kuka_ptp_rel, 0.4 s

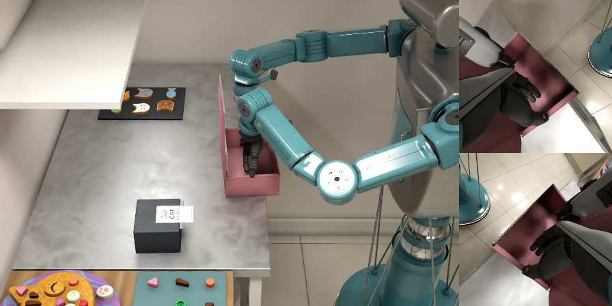R joints 86 13 -69 67 78 -89 -45, 557 -68 951, 10 -39 -92, -7 92 -39, 33, tips 14 21 125, 21 69 125, 4 69 125. L joints 74 15 -51 79 63 -100 -35, 540 97 951, 3 39 -92, -12 91 39, 33, tips 14 -21 125, 21 -69 125, 4 -69 126. Torso joints 282. Base. Camera 572 1429 2015, 2 -80 -60, -100 -2 0

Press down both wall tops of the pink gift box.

R: PTP_REL {A1 2.09, A2 0.83, A3 1.64, A4 2.54, A5 1.32, A6 -2.74, A7 1.94}
R: GRIP(18.5)
R: SET_thumb({thumb_x 0.5, thumb_y 2.7, thumb_z -1.0})
L: PTP_REL {A1 2.43, A2 0.00, A3 1.29, A4 1.70, A5 1.51, A6 -3.29, A7 1.81}
L: GRIP(19.1)
L: SET_thumb({thumb_x 0.5, thumb_y -1.6, thumb_z -1.0})
